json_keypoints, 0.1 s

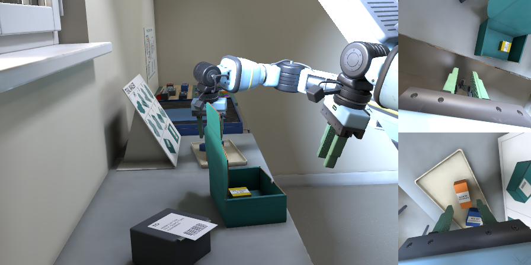R 622 -397 908, -4 -16 -99, 97 -25 0, 54. L 454 230 999, 26 -22 -94, 0 -97 23, 30. Base. Camera 788 1132 1282, -8 -97 -23, -99 9 -4
{"right": {"points": [627.2, -377.3, 1026.7, 586.1, -387.5, 908.5, 657.8, -405.7, 908.3]}, "left": {"points": [423.2, 255.6, 1111.6, 454.6, 205.0, 1004.3, 454.4, 254.1, 993.0]}, "base": [0.0, 0.0, 0.000]}

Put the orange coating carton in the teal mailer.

{"right": {"points": [625.3, -382.8, 993.4, 585.4, -393.5, 875.3, 654.8, -410.7, 875.0]}, "left": {"points": [423.3, 255.1, 1111.7, 454.6, 204.6, 1004.5, 454.5, 253.7, 993.2]}, "base": [-0.1, 0.0, 0.000]}
